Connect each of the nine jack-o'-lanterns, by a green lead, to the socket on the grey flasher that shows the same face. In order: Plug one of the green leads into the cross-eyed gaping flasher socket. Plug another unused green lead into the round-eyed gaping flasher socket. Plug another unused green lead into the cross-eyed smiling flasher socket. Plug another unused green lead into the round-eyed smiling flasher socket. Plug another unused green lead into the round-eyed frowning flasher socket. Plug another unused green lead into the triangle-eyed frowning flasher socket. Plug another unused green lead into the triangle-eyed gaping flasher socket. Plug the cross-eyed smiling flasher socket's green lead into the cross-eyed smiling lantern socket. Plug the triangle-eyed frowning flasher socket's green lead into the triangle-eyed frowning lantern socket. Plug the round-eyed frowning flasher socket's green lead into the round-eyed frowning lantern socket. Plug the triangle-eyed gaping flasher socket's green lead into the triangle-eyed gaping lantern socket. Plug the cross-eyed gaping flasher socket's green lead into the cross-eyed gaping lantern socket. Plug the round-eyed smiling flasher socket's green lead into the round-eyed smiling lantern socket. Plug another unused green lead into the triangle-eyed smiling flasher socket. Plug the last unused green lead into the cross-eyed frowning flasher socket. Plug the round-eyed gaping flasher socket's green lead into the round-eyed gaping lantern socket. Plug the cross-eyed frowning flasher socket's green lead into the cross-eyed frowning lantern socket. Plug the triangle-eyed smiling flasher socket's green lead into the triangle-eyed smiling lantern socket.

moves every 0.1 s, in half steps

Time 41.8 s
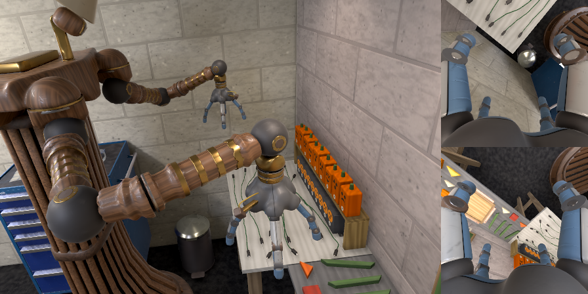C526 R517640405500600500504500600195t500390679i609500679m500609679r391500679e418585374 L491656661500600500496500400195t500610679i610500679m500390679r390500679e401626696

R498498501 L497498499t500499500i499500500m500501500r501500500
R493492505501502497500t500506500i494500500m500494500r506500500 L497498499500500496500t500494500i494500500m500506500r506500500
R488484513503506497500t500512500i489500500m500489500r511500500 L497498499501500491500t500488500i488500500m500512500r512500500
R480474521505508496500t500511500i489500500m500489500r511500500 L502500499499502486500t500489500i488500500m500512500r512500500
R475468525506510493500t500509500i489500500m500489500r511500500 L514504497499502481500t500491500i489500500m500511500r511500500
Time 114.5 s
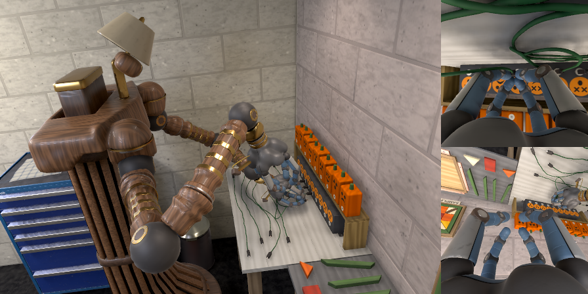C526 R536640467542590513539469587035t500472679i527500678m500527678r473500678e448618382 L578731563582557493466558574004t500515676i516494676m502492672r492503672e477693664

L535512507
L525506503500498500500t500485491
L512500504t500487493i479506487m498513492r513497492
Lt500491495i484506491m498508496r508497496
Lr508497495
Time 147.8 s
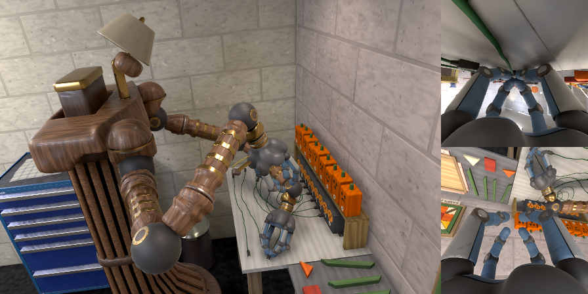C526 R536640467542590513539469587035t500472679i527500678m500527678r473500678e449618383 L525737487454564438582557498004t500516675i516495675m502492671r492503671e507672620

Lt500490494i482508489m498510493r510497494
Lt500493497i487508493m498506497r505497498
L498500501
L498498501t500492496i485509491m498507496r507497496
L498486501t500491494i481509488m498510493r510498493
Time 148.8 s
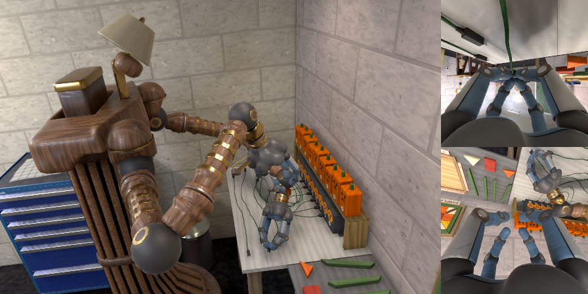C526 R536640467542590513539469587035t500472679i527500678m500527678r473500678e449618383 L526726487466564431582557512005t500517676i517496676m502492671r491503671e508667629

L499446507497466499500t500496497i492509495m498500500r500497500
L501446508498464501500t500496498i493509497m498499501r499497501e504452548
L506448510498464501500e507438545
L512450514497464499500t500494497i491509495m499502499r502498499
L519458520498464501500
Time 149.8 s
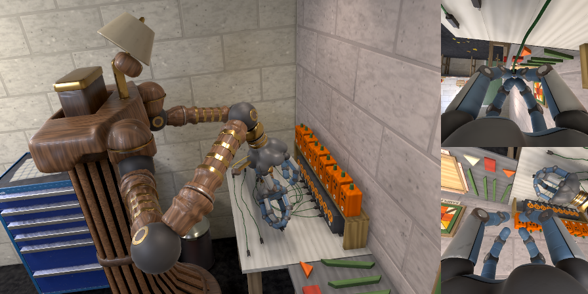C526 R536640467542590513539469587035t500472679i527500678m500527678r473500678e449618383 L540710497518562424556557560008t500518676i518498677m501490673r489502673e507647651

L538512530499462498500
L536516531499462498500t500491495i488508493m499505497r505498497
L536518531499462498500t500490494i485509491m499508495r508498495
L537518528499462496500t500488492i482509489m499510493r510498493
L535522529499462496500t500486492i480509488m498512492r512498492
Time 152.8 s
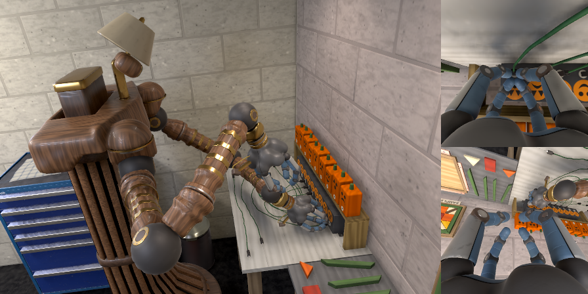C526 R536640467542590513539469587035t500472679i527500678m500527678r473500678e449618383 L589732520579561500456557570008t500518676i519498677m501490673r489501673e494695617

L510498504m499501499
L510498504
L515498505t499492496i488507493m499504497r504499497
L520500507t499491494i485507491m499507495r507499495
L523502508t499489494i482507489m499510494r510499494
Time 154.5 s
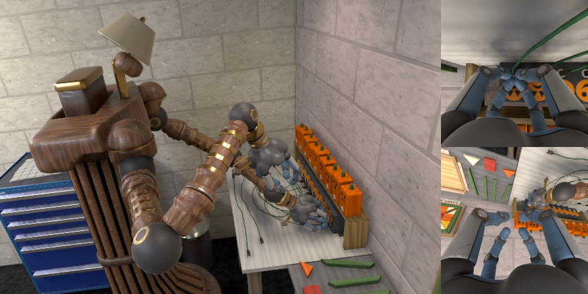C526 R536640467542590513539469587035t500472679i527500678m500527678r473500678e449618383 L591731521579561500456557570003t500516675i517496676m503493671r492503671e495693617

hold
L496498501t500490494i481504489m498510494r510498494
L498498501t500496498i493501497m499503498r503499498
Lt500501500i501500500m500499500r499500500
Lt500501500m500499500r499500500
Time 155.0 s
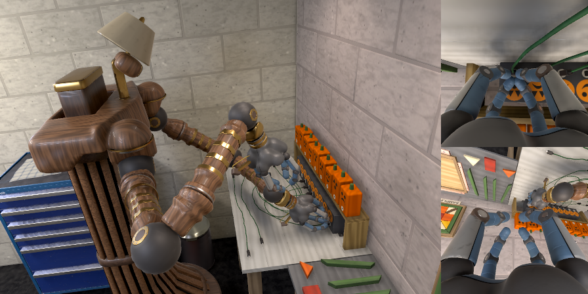C526 R536640467542590513539469587035t500472679i527500678m500527678r473500678e449618383 L591731520579561500456557570005t500517676i519495677m503492671r491503671e495693617

L494494502t500502499i501501499m500498499r499500499
L493490503t500502499i501501499m500498499r498500499
L486482503t500502499i502501499m500497500r498500500
R496498506 L480472504t500502500
R498502516500498500500 L474462515t500502501i503501500m499494502r495499502
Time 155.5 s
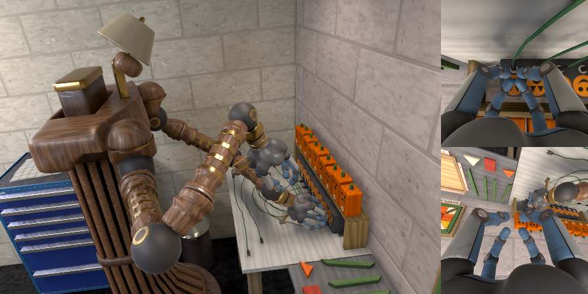C526 R536640468542590513539469587035t500472679i527500678m500527678r473500678e449618383 L588728521579561500456557570011t500520675i521496676m503489671r489503671e495693618

R499508530499496498500 L469452530t500504503i504502502m498490505r490498505
R502514549501494497500 L466444550501500502500t500505503i504503502m498488506r488498506e499494546
R502518564501490497500 L467440569501502504500m498490505r490498505e498490559
R503524578502486495500e549510519 L470440581500502506500t500503501i502502501m499493503r493499503e490492566
R504528591502486495500e557512525 L471444585501502508500t500502501i502501501m499496502r496499502e486492568
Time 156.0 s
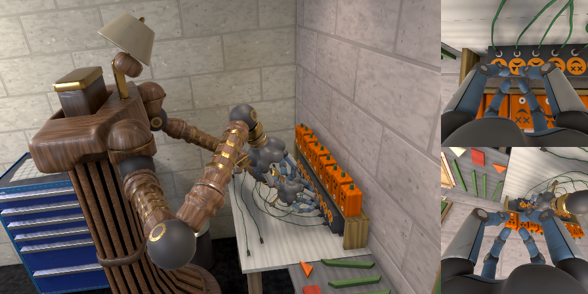C526 R537645482543589518531467589035t500472679i527500678m500527678r473500678e458620386 L580713535577563499456555571030t500526678i526499678m501476677r476501677e493693633

R504530595502484495500e565516532 L473444588501502508500m500497502e486490568
R505532599504484494500e566520536 L473446588500502506500e484488569
R507532598504484494500e568520540 L473446588500502506500
R504532597504482494500e567524544 L475444590501502508500
R504530597504484494500e566524547 L474444590501502508500r499500500
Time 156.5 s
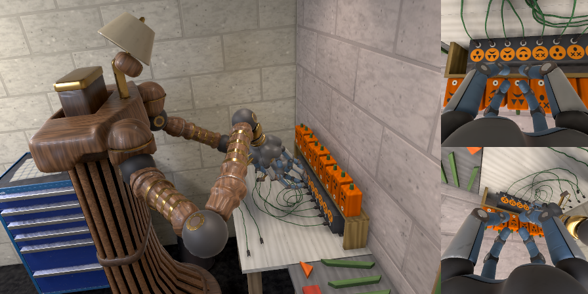C526 R540654509543586527516464592035t500472679i527500678m500527679r473500678e477624396 L572698559573568497454552572034t500527679i527500678m500473679r474500678e487689652

R504532597504484494500e566524551 L473446588501502508500
R505532599505484496500e565528554 L474446590501502508500
R507530598505484496500e562524557 L475444590501502508500
R505532599504482494500e557524557 L473446588501502508500
R504534597504484494500e555530558 L473446588501502508500
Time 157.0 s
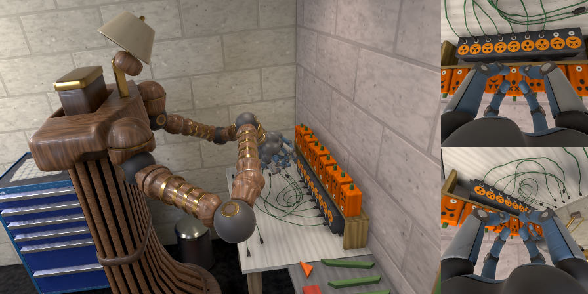C526 R542664537542583536499460592035t500472679i527500678m500527679r473500678e494629412 L565684583568573495453549574034t500527679i527500678m500473679r473500679e480684669

R506534595507484495500e550538560 L473446588501502508500
R507534594507484495500e546536561 L475444590501502508500e472468554
R507534594507484495500e542532563 L475440590500502506500e462438573
R506538595505484496500 L475444588500502506500e460416589
R505540593505484496500 L479446588501504508500e459416581
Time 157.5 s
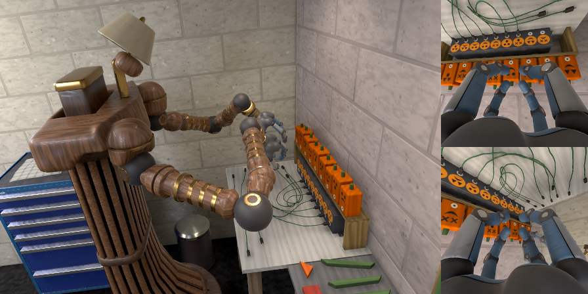C526 R544674564538580546484456589035t500472679i527500678m500527679r473500678e507637430 L558669608563577494452545575034t500527679i527500678m500473679r473500679e471671688

R506542590507484495500 L486444590501504508500e460438561
R508544590507484495500 L494442588501504508500e466456544
R509546587507484495500 L502444585501502508500e470456538
R509544587507484495500 L508444585500502506500e464430545
R507544588507484497500 L514444585500502506500e467428541
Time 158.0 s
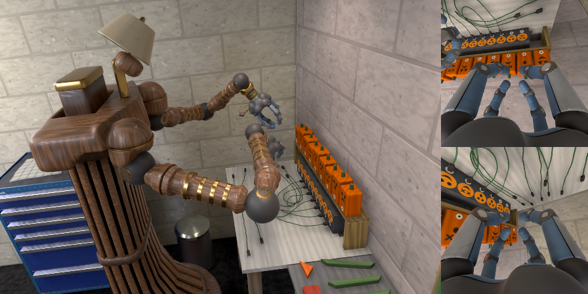C526 R546687590533576556469453583035t500472679i527500678m500527679r473500678e515646448 L557654632557582493451541577034t500527679i527500678m500473679r473500679e460654703

R505544588507484497500 L519444585500502506500e482446525
R509546587507484495500 L523446584500504506500e491460514
R511546586507484497500 L524444583502504506500e497456510
R509544587507484497500 L524444583502502506500e504454505
R509544587507484497500 L524446583502502506500e504452505
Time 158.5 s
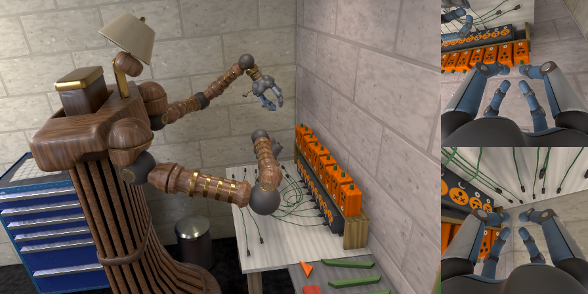C526 R548700616525572564455450574035t500472679i527500678m500527679r473500678e519655467 L564640657551586491451537579034t500527679i527500678m500473679r473500679e456640708

R509544587507484497500 L524446583502502506500
R509544587507486497500 L524446581502502506500
R511544586507486497500 L523446579502502506500
R514546585507484497500e497516583 L521452574504502505500
R517546581506484500500 L519456564503500503500e510450494
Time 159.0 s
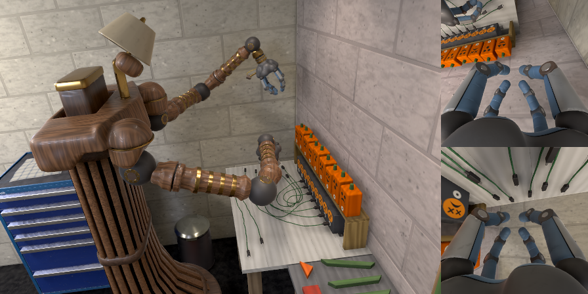C526 R550713642515568572443447563035t500472679i527500678m500527679r473500678e519661489 L571626680545589490451533581034t500527679i527500678m500473679r473500679e459626708

R522544571506488500500 L514462552503500503500e505442496
R525542561506490500500 L511468543503500503500e497446497
R526534548506490498500 L506472532e503458497
R522532532506492498500 L504482522e509480494
R515514516 L503490507500500500500
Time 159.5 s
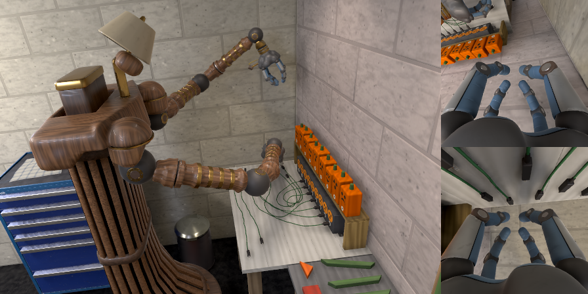C526 R556724659506565576436444553035t500472679i527500678m500527679r473500678e515665508 L574618692543590491451531581034t500527679i527500678m500473679r473500679e458614707

L500498500
L497496497502500499500
hold
hold
R499498498
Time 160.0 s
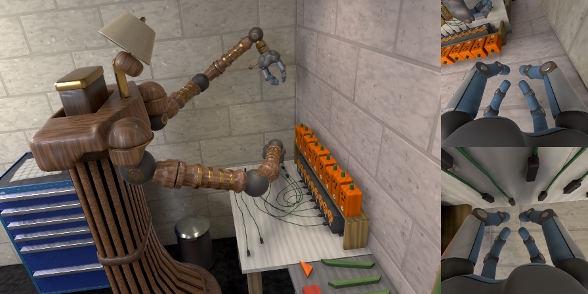C526 R557725659507565576436444553035t500472679i527500678m500527679r473500678e515666508 L574618692542590491451531581034t500527679i527500678m500473679r473500679e459614707

L498498494
hold
hold
hold
R504504505
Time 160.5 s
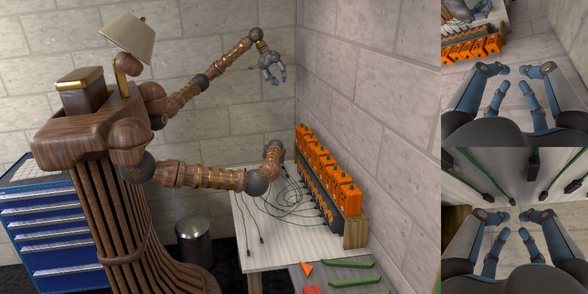C526 R557725659507565576436444553035t500472679i527500678m500527679r473500678e515666508 L574618692542590491451531581034t500527679i527500678m500473679r473500679e459614707

R509510512500498500500
R506508509
L499498496
hold
hold
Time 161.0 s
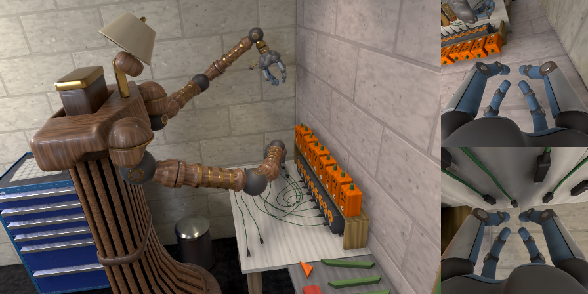C526 R559727661506565576436444553035t500472679i527500678m500527679r473500678e514667512 L574618692542590491451531581034t500527679i527500678m500473679r473500679e459614707

hold
hold
hold
hold
hold
R498496494 L496496495
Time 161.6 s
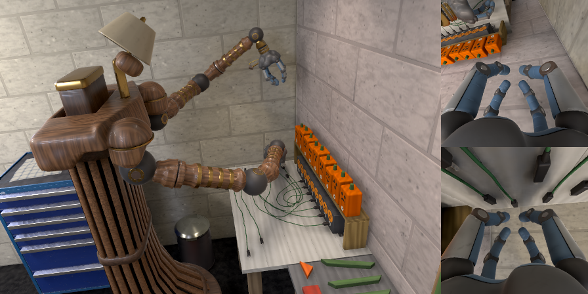C526 R559727661506565576436444553035t500472679i527500678m500527679r473500678e514667512 L574618692542590491451531581034t500527679i527500678m500473679r473500679e459614707

hold
hold
hold
R497512503
R499524507
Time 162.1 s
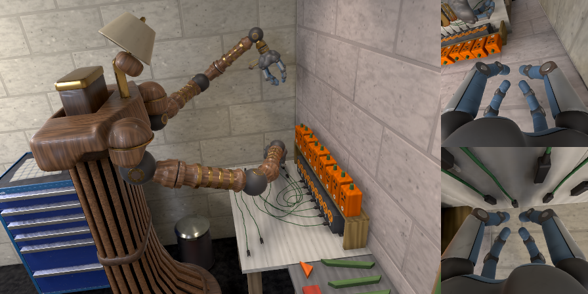C526 R559728661506565576436444553035t500472679i527500678m500527679r473500678e514668512 L574618692542590491451531581034t500527679i527500678m500473679r473500679e459614707

R498530505
R499528503
R496526501
R497520499
R497510499
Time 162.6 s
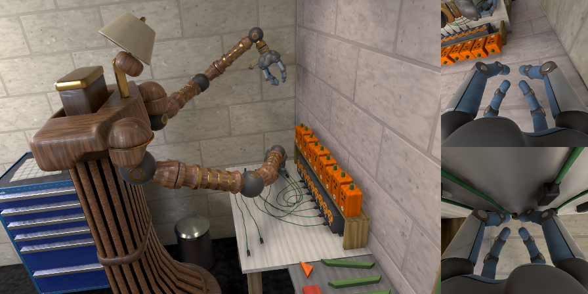C526 R559735663506564576436444552033t500474678i527500678m500527679r473500678e511672515 L574618692542590491451531581034t500527679i527500678m500473679r473500679e459614707

hold
Rt500497502i501499501
hold
Rt500499502i499499501m500498500r502500500
R495506498t500505502i494499501m500492501r507500501
R495508498t500504501i495499500m500494500r506500500
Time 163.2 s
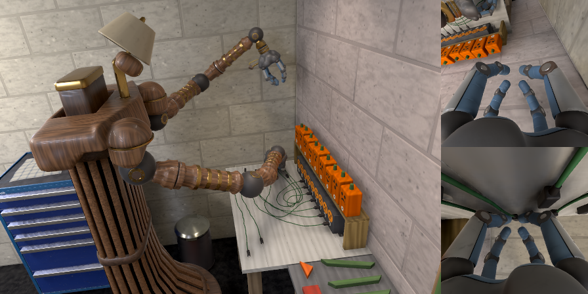C526 R559736663506564576436444553024t500480678i522502679m500524680r476500679e511672515 L574618692542590491451531581034t500527679i527500678m500473679r473500679e459614707

R496508500t500506497i488499494m500488494r512500494
R496508500t500511493i479498488m500479487r521500487
Rt500515490i473497482m500474483r526500483
Ri476494485m500482488r518500488
Ri478491486r514502491
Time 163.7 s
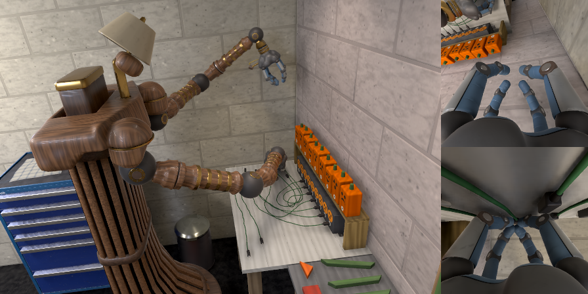C526 R559737663506565576436444553004t500485675i516506676m501509671r492498671e510673516 L574618692542590491451531581034t500527679i527500678m500473679r473500679e459614707

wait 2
Ri478491486
R497498497
R492488497i477490485e503492503
R488476498e506486500
R483458496500504500500t500509495i483489489m498491495r508502495e511480489
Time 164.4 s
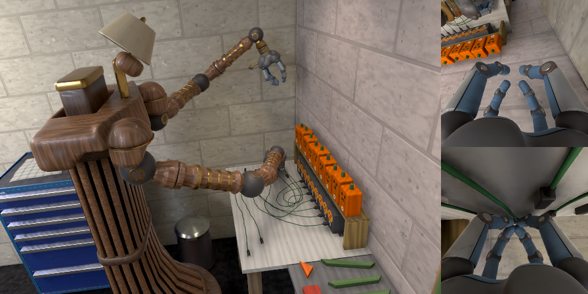C526 R558736663506565576436444553004t500485675i516506676m502509671r492498671e511671515 L574618692542590491451531581034t500527679i527500678m500473679r473500679e459614707

R474444495502508499500t500507497i486488492m498494497r505502497e516474481
R456440492502510499500
R436442487500514500500t500508496
R417452481500516500500t500507496i489489494m499498499r503503499
R406464480502516499500t500509495i486489492m499495497r505503497
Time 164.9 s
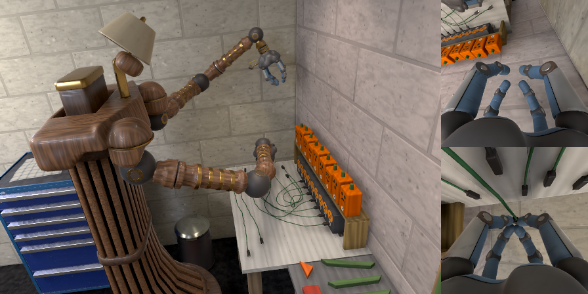C526 R544721660516564575442444559006t500483676i517504676m501509672r491497672e516666504 L574618692542590491451531581034t500527679i527500678m500473679r473500679e459614707

R399480478502516499500t500511494i483489490m499492495r508503495
R396490477500518500500t500513492i480489487m499489492r512502492
R399494469500518500500t500515491i477489485m498487491r514502491e476554488
R402494460502518499500t500516490i477489484m498487491r513503491e474554484
R410494448502518499500t500517490i476489484m498486491r514503491
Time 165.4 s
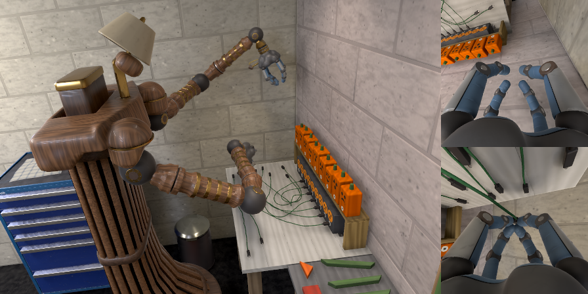C526 R518717652529563573452444568004t500484676i516504676m502508671r492497671e510681498 L574618692542590491451531581034t500527679i527500678m500473679r473500679e459614707

R416494436500518500500
R428494423500518500500t500515491
R440494414500518500500e472540457
R453494409500518500500e476534451
R464492405499518498500e475532449
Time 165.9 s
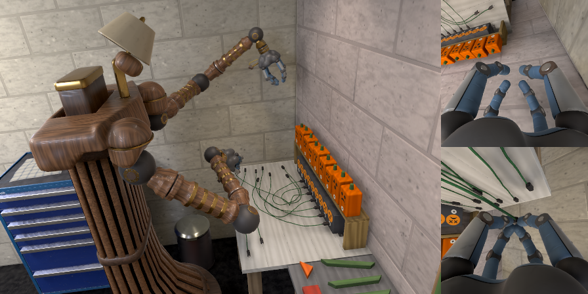C526 R500714631541561568464442573004t500484676i516504676m502507671r493497671e502694486 L574618692542590491451531581034t500527679i527500678m500473679r473500679e459614707

R473492401497518499500e476526445
R483490399498518501500e476518441
R499488399498518501500i476488485e480512435
R519486402497518499500e484504433
R540484411497518499500e489494435
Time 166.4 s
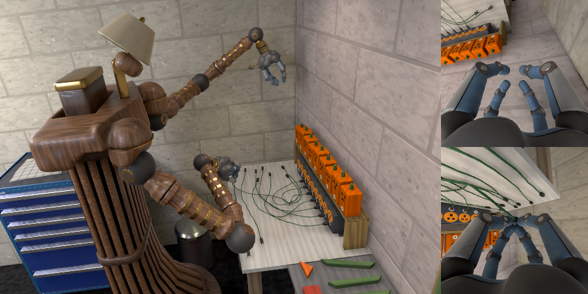C526 R499710603552560560477442578004t500484676i516504677m502507671r493497671e495698467 L574618692542590491451531581034t500527679i527500678m500473679r473500679e459614707

R557482421497520499500e494486438
R571482429497520499500
R578480437497518499500i477487484m498487491r513503491
R578480443500518500500t499510495i485487491m498494497r505503497
R580478442500518500500
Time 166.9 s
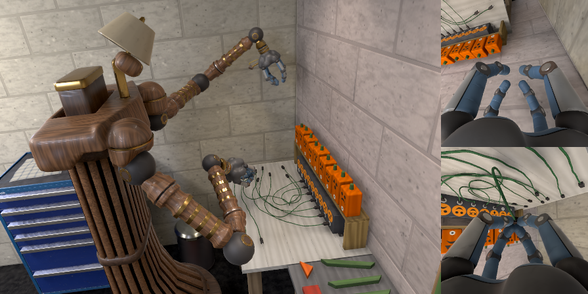C526 R519705584562560550490442581004t500484676i516504677m502507671r493497671e493695452 L574618692542590491451531581034t500527679i527500678m500473679r473500679e459614707

R580478442499518498500t499512493m498495497
R580478442499520498500t499508495i492490495m498501500r499503500e502478467
R578480441499520498500i491490495m498500500r500503500e503478469
R576480437499518498500t499508496i491490495m498500500r500503500
R575482434501518497500
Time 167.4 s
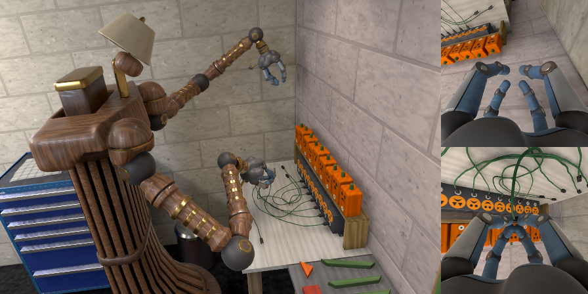C526 R542700568571560538504443582007t500483677i518503677m501510673r490498673e492689442 L574618692542590491451531581034t500527679i527500678m500473679r473500679e459614707

R571486431501520497500t499508496
R568492428499518498500e488488466
R565496425499518498500r502502499e486486465
R568496428499518498500t499508496e487490468
R572496432499518498500e493492481
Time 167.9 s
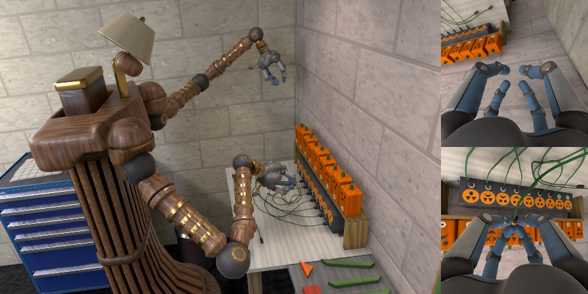C526 R562698548577559526517442580008t500483677i518503677m501510673r490498673e488686432 L574618692542590491451531581034t500527679i527500678m500473679r473500679e459614707

R574496447499518498500t499508495e503492492
R571494463501516497500t499508495e513488506
R562494477501512497500t499509495i489490494m499496498r504502498
R554492485499510498500t499511494i486490491m499493496r507502496
R542494492499506498500t499512493i483489489m499491494r509502494
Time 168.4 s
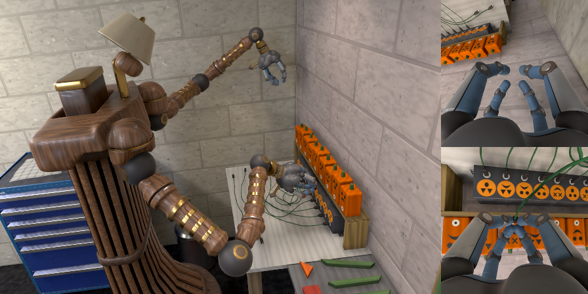C526 R581697538580558515527442577007t500483677i517503677m501509673r491498673e491684433 L574618692542590491451531581034t500527679i527500678m500473679r473500679e459614707

R530494494t499513492i481489488m499490493r510502493
R516496496t499512493i485489491m498493496r506502496
R503496497t499507496i492490496m498500501r499503501
Rt499507496
Rt499507496m498500500r500503500
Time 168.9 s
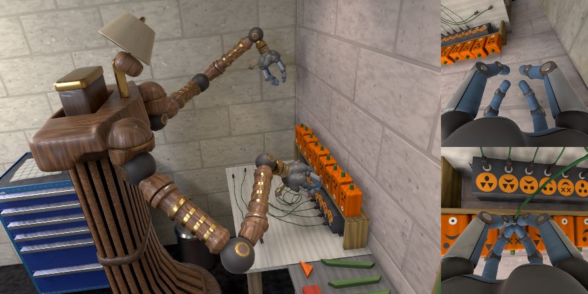C526 R586696537581557514528442577007t500483677i518503678m501510673r490498673e492683434 L574618692542590491451531581034t500527679i527500678m500473679r473500679e459614707

Rt499508496i491491495
hold
hold
hold
hold
R499500498
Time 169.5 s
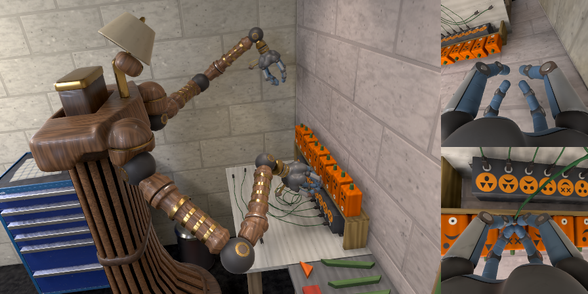C526 R586696537581557514528442577008t500483677i518503678m501510673r490499673e492683434 L574618692542590491451531581034t500527679i527500678m500473679r473500679e459614707

hold
hold
R507496501500512504500
R514492503500522511500
R514494503499516509500t499508495i489491494m499496498r503501498
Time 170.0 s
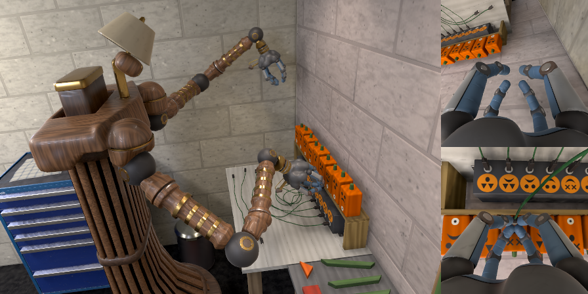C526 R588695538579561507538444574008t500483677i518503678m501510673r490499673e496682439 L574618692542590492451531581034t500527679i527500678m500473679r473500679e459614707

R511496500t499508496i491491495m499498499r502501499e517488515
R509496496t499508496e510490504
R509498496t499507496e506494504
R512498497
R514500499t499509495i488491493m499495497r505502497
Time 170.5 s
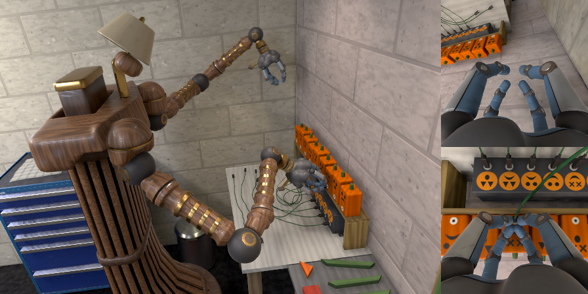C526 R591695538578562506539444573008t500483677i518502677m501510673r490498673e498680441 L574618692542590492451531582034t500527679i527500678m500473679r473500679e459614707

R520502496t499511494i484491491m499492495r508502495
R522502496t499513492i482491489m499490493r510502493
R517502495t499515491i479491487m498488492r512502492
Rt499516490i477491486m498486491r513502491
Rt499516490i476490485m498486490r514503491
Rt499515491
